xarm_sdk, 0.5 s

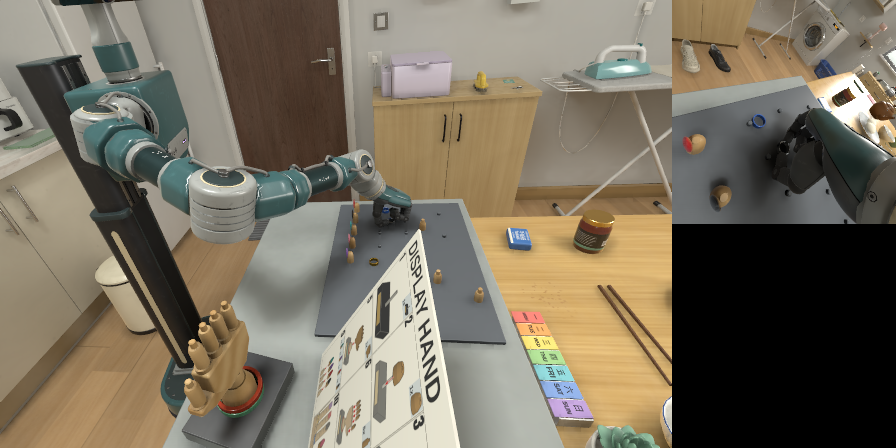R 636 -102 3, 1 -1 -100, 93 36 1, 7, tips 18 31 106, 18 63 107, 6 44 67, -10 40 60, -21 39 54. Base. Camera 498 -838 513, -1 83 -55, 100 -5 -9
arm.set_servo_cartesian([635.9, -101.8, 3.3, 179.7, 0.8, 111.0])
arm.set_gripper_position(63)
arm.move_thumb(17.9, 31.0, 105.9)
arm.move_index(18.0, 62.5, 107.2)
arm.move_middle(6.4, 43.6, 67.2)
arm.move_ring(-10.0, 40.2, 59.7)
arm.move_little(-21.1, 39.2, 54.4)
base.move(0.0, 0.0, 0.0)

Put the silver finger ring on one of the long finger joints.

arm.set_servo_cartesian([613.3, -134.2, 47.5, 179.7, 0.8, 110.3])
arm.set_gripper_position(35)
arm.move_thumb(17.2, 32.8, 104.8)
arm.move_index(18.9, 58.6, 105.9)
arm.move_middle(6.4, 44.1, 64.4)
arm.move_ring(-10.0, 40.9, 58.2)
arm.move_little(-21.2, 40.6, 52.4)
base.move(-0.1, 0.2, 0.0)
